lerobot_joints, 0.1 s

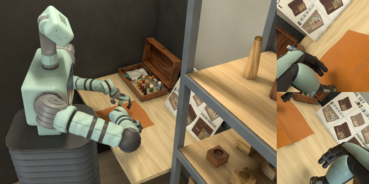R joints 74 30 -97 114 45 -74 106, 367 29 96, -1 0 -100, 82 57 0, 30, tips 12 18 105, 18 61 105, 3 61 105. L joints -10 32 -19 130 25 -97 83, 328 280 61, 0 0 -100, -92 -39 0, 31, tips 13 -17 104, 18 -60 105, 4 -60 105. Torso joints 300. Base. Camera 313 -1149 1218, 5 81 -59, 100 -6 0
{"right_j1.pos": 73.7, "right_j2.pos": 30.4, "right_j3.pos": -96.8, "right_j4.pos": 113.5, "right_j5.pos": 44.8, "right_j6.pos": -73.5, "right_j7.pos": 105.9, "right_grip.pos": 37, "right_thumb_x.pos": 12.5, "right_thumb_y.pos": 18.1, "right_thumb_z.pos": 104.5, "right_index_x.pos": 17.6, "right_index_y.pos": 60.8, "right_index_z.pos": 105.1, "right_middle_x.pos": 3.1, "right_middle_y.pos": 60.7, "right_middle_z.pos": 105.1, "left_j1.pos": -10.3, "left_j2.pos": 32.4, "left_j3.pos": -19.0, "left_j4.pos": 130.0, "left_j5.pos": 25.1, "left_j6.pos": -96.6, "left_j7.pos": 83.1, "left_grip.pos": 38, "left_thumb_x.pos": 13.2, "left_thumb_y.pos": -16.8, "left_thumb_z.pos": 104.4, "left_index_x.pos": 17.7, "left_index_y.pos": -59.9, "left_index_z.pos": 105.4, "left_middle_x.pos": 3.5, "left_middle_y.pos": -60.3, "left_middle_z.pos": 105.2, "t1.pos": 299.8, "forward.pos": 0.0, "left.pos": 0.0, "turn_left.pos": 0.0}

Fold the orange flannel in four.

{"right_j1.pos": 72.9, "right_j2.pos": 22.9, "right_j3.pos": -95.4, "right_j4.pos": 107.1, "right_j5.pos": 46.8, "right_j6.pos": -78.3, "right_j7.pos": 110.1, "right_grip.pos": 37, "right_thumb_x.pos": 12.5, "right_thumb_y.pos": 18.2, "right_thumb_z.pos": 104.5, "right_index_x.pos": 17.5, "right_index_y.pos": 61.5, "right_index_z.pos": 105.5, "right_middle_x.pos": 3.1, "right_middle_y.pos": 60.6, "right_middle_z.pos": 105.2, "left_j1.pos": -13.2, "left_j2.pos": 36.1, "left_j3.pos": -16.6, "left_j4.pos": 130.7, "left_j5.pos": 26.4, "left_j6.pos": -92.6, "left_j7.pos": 82.1, "left_grip.pos": 36, "left_thumb_x.pos": 12.2, "left_thumb_y.pos": -17.5, "left_thumb_z.pos": 104.4, "left_index_x.pos": 17.7, "left_index_y.pos": -60.3, "left_index_z.pos": 105.3, "left_middle_x.pos": 3.5, "left_middle_y.pos": -61.1, "left_middle_z.pos": 105.2, "t1.pos": 299.5, "forward.pos": 0.0, "left.pos": 0.0, "turn_left.pos": 0.0}
